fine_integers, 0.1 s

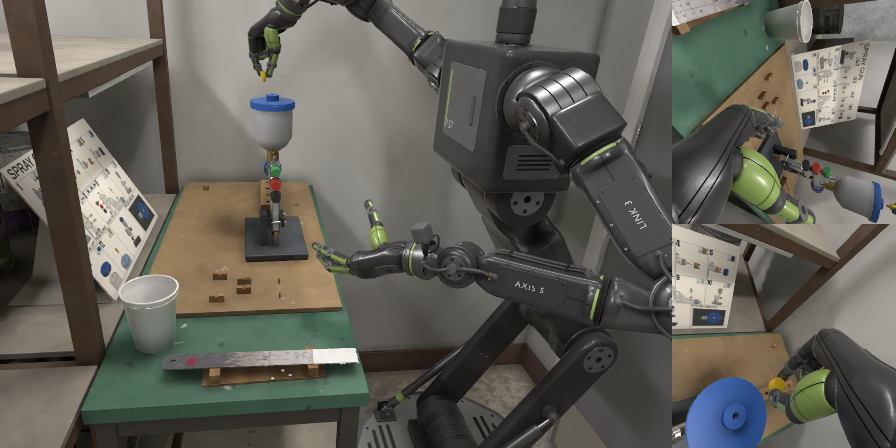R 464 -272 399, 0 0 -100, 72 -69 0, 2, tips 16 35 124, 16 59 124, 7 45 63, -10 43 56, -22 41 51. L 335 105 177, 37 -89 28, -76 -11 64, 96, tips 15 13 123, 21 -106 124, 4 -107 125, -13 -107 122, -28 -104 102. Base. Camera 488 898 534, -16 -90 -40, -99 15 4
46364,-27174,39875,-28902,-12303,-31,225,1607,3469,12358,1573,5924,12423,670,4463,6291,-1001,4294,5584,-2181,4149,5095,33536,10519,17725,13252,-2995,10476,9600,1510,1269,12265,2071,-10639,12390,377,-10658,12517,-1257,-10661,12190,-2783,-10413,10220,0,0,0

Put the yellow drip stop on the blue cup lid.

45226,-23613,41008,-27720,-14776,-21,0,1915,5415,11636,1886,4041,11656,664,4444,6312,-1015,4322,5566,-2140,4127,5139,33491,10576,17740,13244,-2993,10478,9600,1514,1306,12225,2065,-10739,12343,382,-10654,12521,-1249,-10602,12198,-2770,-10451,10274,4,-3,1
